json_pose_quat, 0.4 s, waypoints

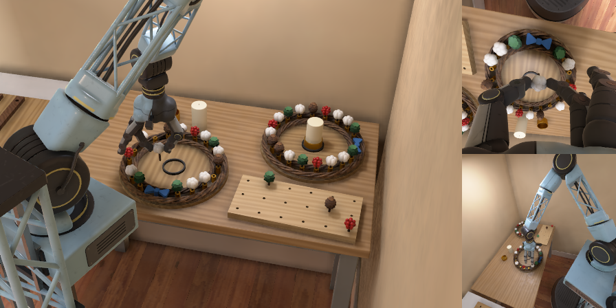R 533 140 146, 0 -1 -100, -47 88 0, 26, tips 0 -26 175, 30 99 174, 0 23 177, -30 95 176. Base. Camera -499 -821 1271, 63 44 -64, 57 -82 1
{"arm": {"position": [0.533, 0.140, 0.146], "rotation": [0.001, 0.241, -0.971, 0.003], "gripper": 0.026, "thumb": [0.000, -0.026, 0.175], "index": [0.030, 0.099, 0.174], "middle": [0.000, 0.023, 0.177], "ring": [-0.030, 0.095, 0.176]}, "base": [0.000, 0.000, 0.000]}

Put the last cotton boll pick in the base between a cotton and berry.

{"arm": {"position": [0.505, 0.224, 0.131], "rotation": [0.001, 0.245, -0.970, -0.002], "gripper": 0.012, "thumb": [0.000, -0.004, 0.166], "index": [0.030, 0.095, 0.176], "middle": [0.000, -0.010, 0.162], "ring": [-0.030, 0.094, 0.177]}, "base": [0.000, 0.000, -0.001]}
